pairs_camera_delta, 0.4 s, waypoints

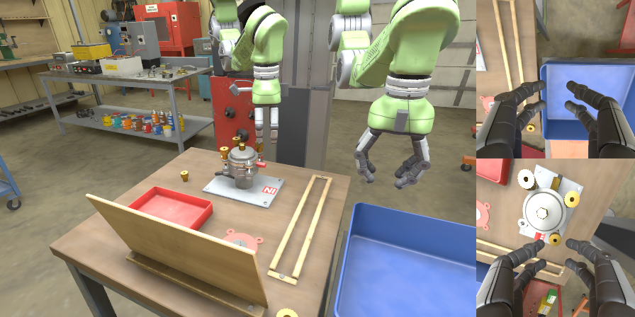R 75 -62 702, 5 88 47, 7 -48 88, 32, tips 18 -24 147, 18 24 147, -18 24 147, -18 -24 147. L 274 29 493, 5 88 47, 89 17 -42, 32, tips 18 24 146, 18 -24 146, -18 -24 146, -18 24 146. Base. Camera 1251, -5 -88 -47

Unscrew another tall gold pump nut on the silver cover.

R: position x=+1 y=+19 z=+11 rotation rx=-0.3 ry=+0.1 rz=-0.3 grip=+1 thumb thumb_x=+0 thumb_y=+0 thumb_z=+0 index index_x=+0 index_y=-1 index_z=+0 middle middle_x=+0 middle_y=+0 middle_z=+0 ring ring_x=+0 ring_y=+1 ring_z=+0 | L: position x=-1 y=-1 z=+0 index index_x=+0 index_y=+0 index_z=+0 middle middle_x=+0 middle_y=+0 middle_z=+0 ring ring_x=+0 ring_y=+0 ring_z=+0 | base forward=+0 left=+0 turn_left=+0.0
